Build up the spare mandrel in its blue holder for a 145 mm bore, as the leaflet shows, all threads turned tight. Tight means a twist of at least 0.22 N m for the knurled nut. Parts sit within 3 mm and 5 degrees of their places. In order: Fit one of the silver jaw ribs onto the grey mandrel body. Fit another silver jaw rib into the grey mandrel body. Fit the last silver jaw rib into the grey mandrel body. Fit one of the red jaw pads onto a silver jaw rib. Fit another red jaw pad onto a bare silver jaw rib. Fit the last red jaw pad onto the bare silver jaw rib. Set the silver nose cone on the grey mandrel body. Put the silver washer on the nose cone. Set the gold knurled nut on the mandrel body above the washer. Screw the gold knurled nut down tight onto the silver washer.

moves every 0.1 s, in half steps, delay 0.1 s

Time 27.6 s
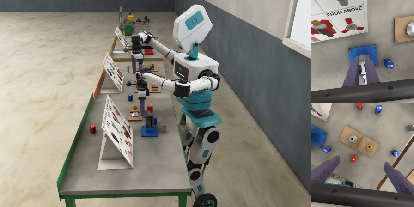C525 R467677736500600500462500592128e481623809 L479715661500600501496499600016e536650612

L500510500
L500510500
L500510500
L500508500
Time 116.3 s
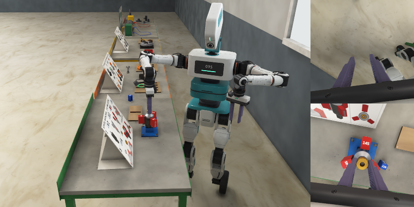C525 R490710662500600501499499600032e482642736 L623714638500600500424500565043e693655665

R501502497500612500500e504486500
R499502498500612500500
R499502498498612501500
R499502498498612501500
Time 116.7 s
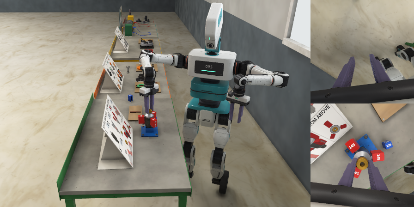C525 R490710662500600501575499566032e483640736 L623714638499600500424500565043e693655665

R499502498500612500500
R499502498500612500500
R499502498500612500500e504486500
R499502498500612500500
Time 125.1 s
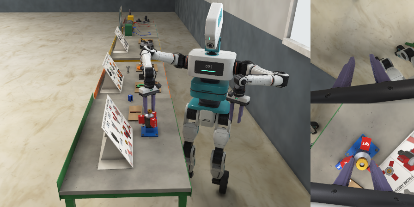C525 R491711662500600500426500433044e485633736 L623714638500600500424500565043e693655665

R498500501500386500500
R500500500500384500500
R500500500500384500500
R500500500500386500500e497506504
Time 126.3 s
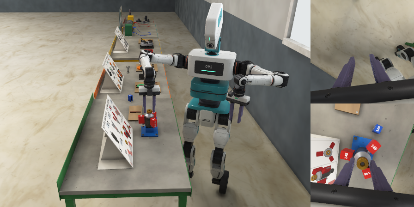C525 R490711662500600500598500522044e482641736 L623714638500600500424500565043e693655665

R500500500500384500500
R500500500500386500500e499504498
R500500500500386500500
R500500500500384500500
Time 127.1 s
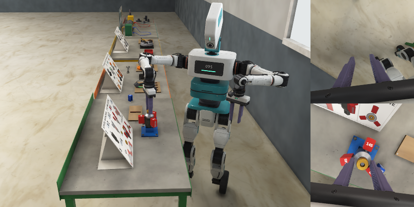C525 R490711662500600500460500592044e481645736 L623714638500600500424500565043e693655665

R500500500500386500500
R500500500500384500500
R500500500500392500460
R500500500500434500460
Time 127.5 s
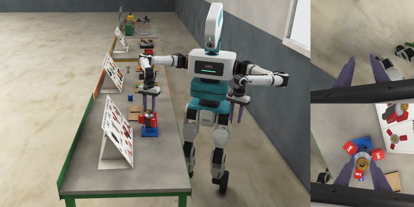C525 R490711662500600500404500528044e481646736 L623714638500600500424500565043e693655665

R500500500500478500460
hold
R500500500500500500462
hold
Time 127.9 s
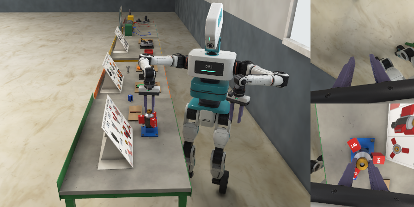C525 R490711662500600500400500509032e481647736 L623714638500600500424500565043e693655665

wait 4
R500500500500550500500e501492502
R500500500500598500500
R500500500500614500500
R500500500500614500500
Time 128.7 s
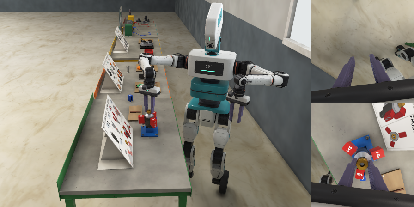C525 R490711662500600500416500553032e481646736 L623714638500600500424500565043e693655665

R500502500500614500500e502492499
R500502500500616500500
R500502500500616500500
R500502500500614500500
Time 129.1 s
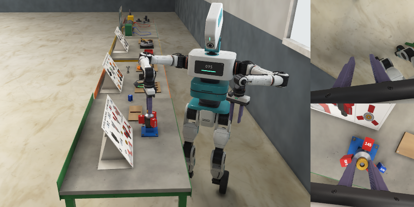C525 R490711662500600500488500599032e481644736 L623714638500600500424500565043e693655665

R499502498500614500500e504488498
R501502497500616500500
R501502497500616500500
R501502497500614500500
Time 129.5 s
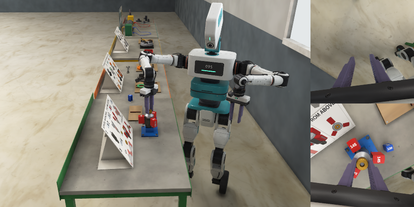C525 R490711662500600500569500573032e482642736 L623714638499600500424500565043e693655665

R499502498500614500500
R499502498500616500500e504486500
R499502498500616500500
R499502498500616500500
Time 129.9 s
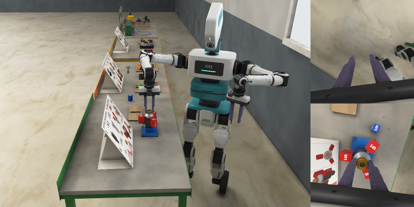C525 R490711662500600500600500494032e482641736 L623714638499600500424500565043e693655665

R499502498500614500500
R499502498500614500500
R499502498500616500500
R499502498500616500500e506484499
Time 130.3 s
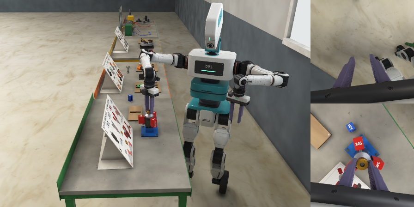C525 R491711662500600500559500419032e483639736 L623714638499600500424500565043e693655665

R499502498500614500500
R496500497501614502500
R497500499501616502500
R497502499500616500500
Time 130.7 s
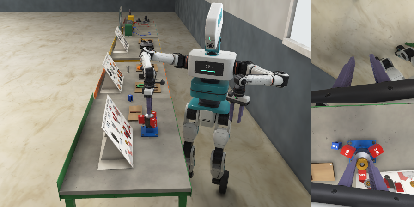C525 R491711662500600500476500403032e484636736 L623714638500600500424500565043e693655665

R497502499500616500500
R497502499501608502511
R499500498501566502500
R498500501500522500500
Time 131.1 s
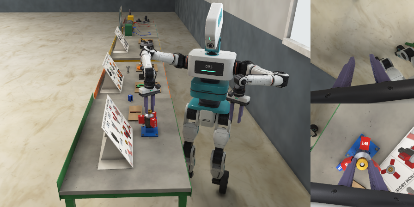C525 R491711662500600500413500451032e485634736 L623714638499600500424500565043e693655665

hold
R500500500500492500500
R502500499500450500500e502498499
R502500499500406500500
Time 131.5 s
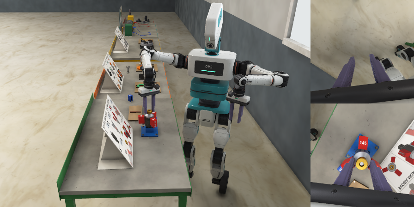C525 R490711662500600500415500448043e485634736 L623714638500600500424500565043e693655664

R500500500500388500500
R498500501500386500500
R500500500500386500500
R500500500500386500500
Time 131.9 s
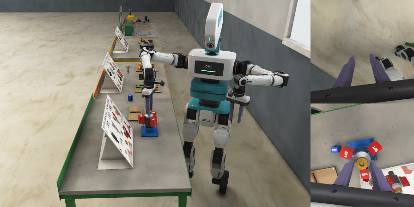C525 R490711662500600500482500402043e484636736 L623714638500600500424500565043e693655665

R500500500500384500500
R500502500500384500500e496508502
R500500500500386500500
R500500500500386500500
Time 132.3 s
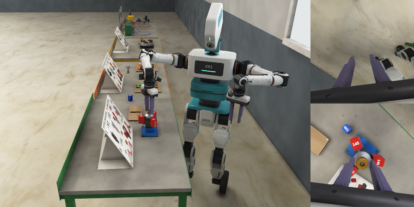C525 R490711662500600500564500423043e483639736 L623714638500600500424500565043e693655665

R500500500499386498500
R500500500499384498500
R500502500500384500500e498506501
R500500500500386500500
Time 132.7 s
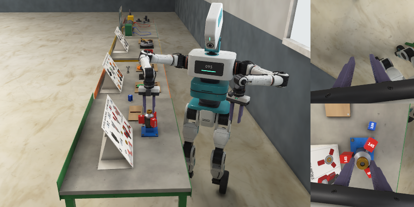C525 R490711662500600500600500501043e482641736 L623714638500600500424500565043e693655665

R500498500500386500500
R500500500500386500500
R500502500500384500500e499506498
R500500500500384500500
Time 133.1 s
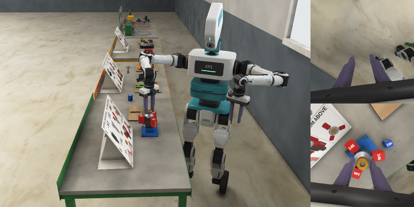C525 R490711662500600500563500577043e482643736 L623714638500600500424500565043e693655665

R500500500500386500500
R500500500500386500500
R500500500500386500500e500500500
R500500500500384500500
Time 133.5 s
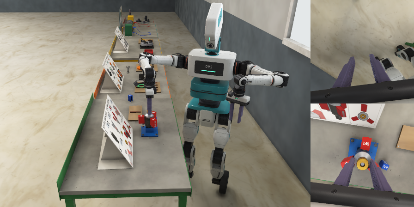C525 R490711662500600500481500598043e481645736 L623714638500600500424500565043e693655665

R500500500500384500500
R500502500502386499500
R500500500500386500500
R500500500500392500460
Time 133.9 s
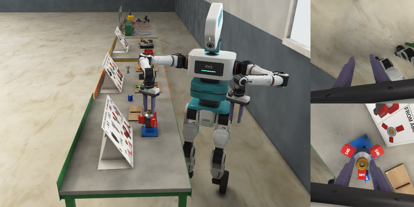C525 R490711662501600500412500548043e481646736 L623714638500600500424500565043e693655665

R500500500500434500460
R500500500500478500460
R500500500
R500500500501500502467
